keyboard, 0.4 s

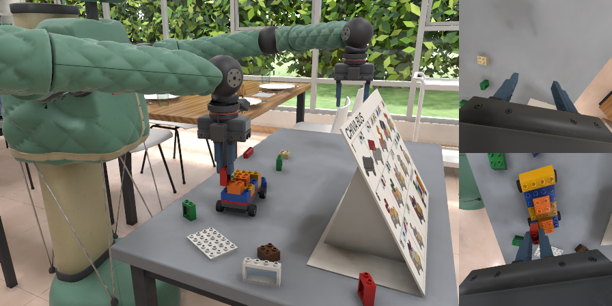R -17 302 777, 0 100 0, 94 0 -33, 14. L 377 228 1123, 0 100 0, 94 0 -34, 67. Base. Camera 1154, -1 32 95, 100 2 0

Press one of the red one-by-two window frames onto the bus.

R> f9 x7
